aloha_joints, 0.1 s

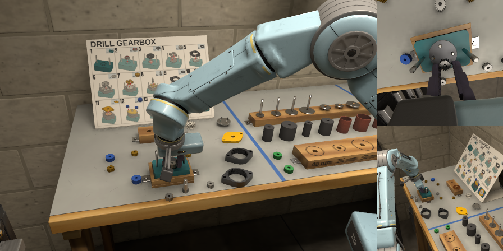R joints -8 42 -17 88 -18 52 53, 652 -76 60, 11 -26 -96, -92 -38 0, 21. Torso joints 471. Base. Camera 505 486 506, 15 -85 -50, -98 -18 1
[-0.136, 0.727, -0.291, 1.531, -0.321, 0.906, 0.925, 0.29, 0.471, 0.000, 0.000, 0.000]

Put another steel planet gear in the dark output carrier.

[-0.137, 0.717, -0.293, 1.524, -0.327, 0.926, 0.915, 0.30, 0.471, 0.000, 0.000, 0.000]
